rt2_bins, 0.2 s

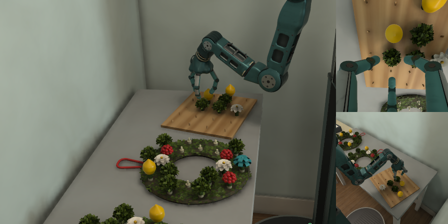R 411 -194 949, 0 0 -100, -69 72 0, 61, tips 0 -39 152, 34 19 152, -34 19 152. Base. Camera 331 1445 1695, 12 -88 -45, -99 -10 -7

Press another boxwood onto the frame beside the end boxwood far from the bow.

0 128 128 113 128 128 128 149 128 128 128 128 128 128 128 128 128 128 128 128
